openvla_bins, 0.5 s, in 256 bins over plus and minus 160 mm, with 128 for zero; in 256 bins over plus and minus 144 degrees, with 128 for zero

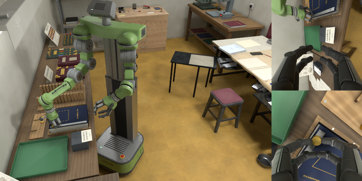R -602 262 1637, 4 79 61, -73 -39 55, 19, tips 18 -17 131, 18 18 131, -18 6 126, -18 -6 125. L -242 144 1397, -73 62 29, 66 53 53, 20, tips 18 18 147, 18 -18 146, -18 -18 146, -18 18 147. Base. Camera 1208, -1 -81 -58

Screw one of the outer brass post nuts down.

130 129 127 128 134 132 8 128 128 128 128 128 128 128 128 128 128 128 128 128 128 128 128 128 128 40 128 128 128 128 128 128 128 128 128 128 128 128 128 128 128
